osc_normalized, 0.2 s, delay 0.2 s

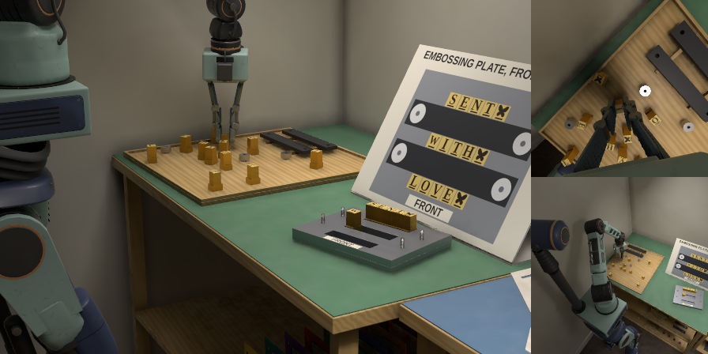R 494 238 47, 1 9 -100, 89 -46 -3, 16. Base. Camera -292 -1476 498, 44 85 -28, 89 -46 -2

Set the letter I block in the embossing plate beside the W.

[-0.002, 0.004, 0.038, 0.000, 0.000, 0.000, 1.00, 0.000, 0.000, 0.000]
